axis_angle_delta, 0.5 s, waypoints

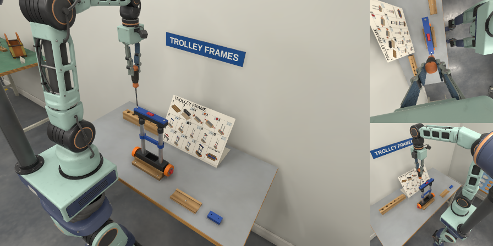R 411 84 560, 0 0 -100, -100 -7 0, 31. Base. Camera -261 -598 974, 69 41 -60, 55 -83 6

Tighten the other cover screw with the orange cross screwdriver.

position: -0.2 0.0 0.0; rotation: 0.00 0.00 1.00 67.6; gripper: 2.1
base: 0.0 0.0 0.0
